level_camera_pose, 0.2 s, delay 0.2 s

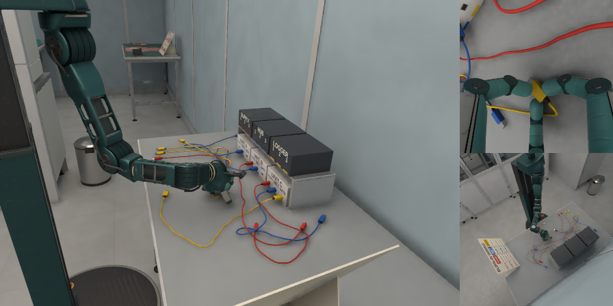R 6 585 921, 31 82 48, -55 56 -62, 18, tips 0 -15 137, 15 9 137, -17 10 137. Base. Camera 596, 1 42 91, 100 -3 0
R501646480531582548445556438018t500500500i500500500m500500500 B500500500

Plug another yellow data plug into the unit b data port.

R501646480531582548445556439014t500506500i501500499m500500499
